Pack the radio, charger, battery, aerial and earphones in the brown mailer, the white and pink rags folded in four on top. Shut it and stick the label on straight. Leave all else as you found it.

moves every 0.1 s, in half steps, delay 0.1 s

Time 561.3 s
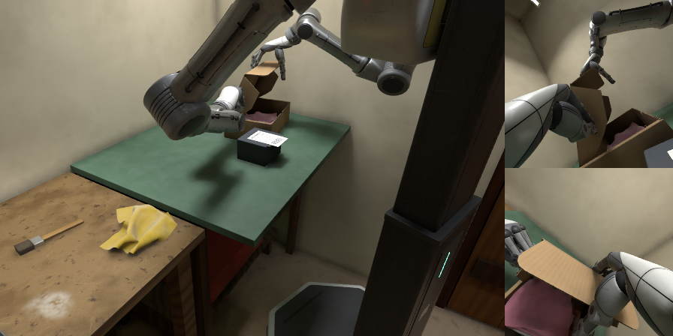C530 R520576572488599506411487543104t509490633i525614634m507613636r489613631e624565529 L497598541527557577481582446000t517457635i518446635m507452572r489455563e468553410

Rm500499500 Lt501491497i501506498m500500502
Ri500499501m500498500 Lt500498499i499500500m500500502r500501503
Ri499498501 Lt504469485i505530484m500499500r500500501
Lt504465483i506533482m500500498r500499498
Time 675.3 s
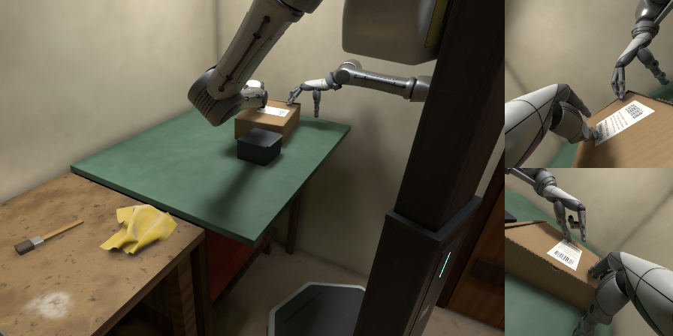C530 R557612577477597511414474545103t509490633i525609636m506609636r489613632e658568506 L514603569522578558473562427034t514477637i516400637m507454578r489457570e484558438

R499480496m500503499 L494470486t493551488m500499502
R499478496m501503499 L494470480497500500500t494542485i500494498
R501478496 L493470473496498499500t497528487
R503478494 L493468470496498499500t500503499
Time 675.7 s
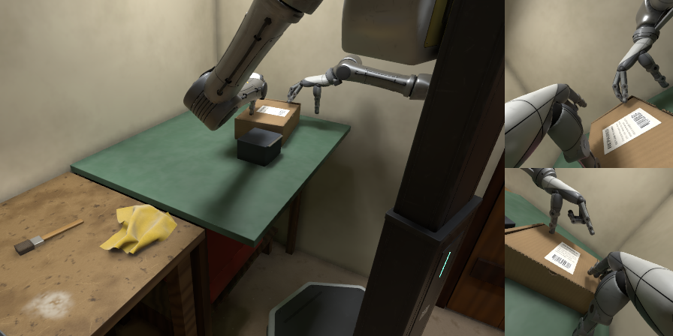C530 R557607576478597511414475545104t509490633i524608636m506613636r489613632e659567507 L512596565521580556473560425092t506529625i516388634m507453580r489456571e482559432

R503478494 L494470466494500497500t502486507
R501480493 L493474462491498497500t502482508
R501480490 L491476463491498497500
R504482490 L491478463493498499500t501493503
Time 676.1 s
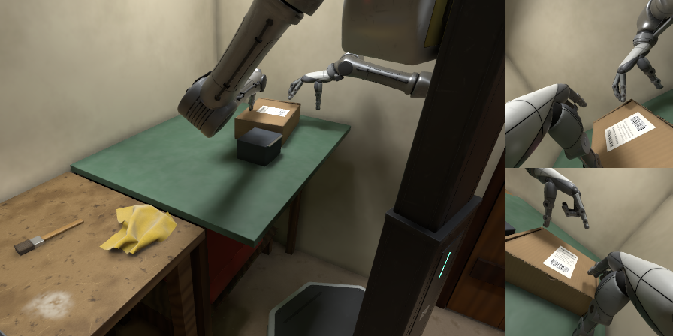C530 R557604575478597511414475545104t509490633i524608636m507613636r489613632e660567507 L511591558521582553475557421079t508515631i516388634m507453580r489456571e480559427

R503482489 L491478463493500499500
R504484487501502501500 L491478463491500497500
R504484484503504503500 L491478463491498497500
R503486483 L490480462491498497500
